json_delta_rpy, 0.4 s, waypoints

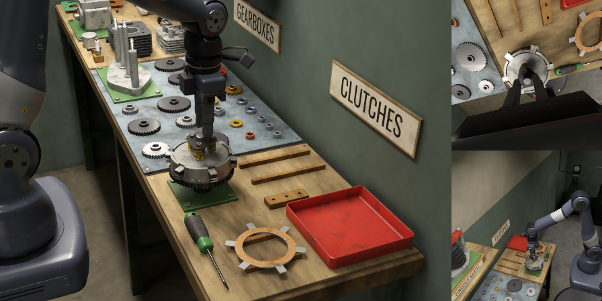R 448 97 159, -1 -1 -100, -1 -100 1, 27. Base. Camera 83 -880 715, 33 79 -51, 92 -39 0

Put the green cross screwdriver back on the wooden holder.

{"arm": {"position": {"x": -0.8, "y": 1.2, "z": -18.8}}, "base": {"forward": 0.1, "left": -0.1, "turn_left": 0.0}}
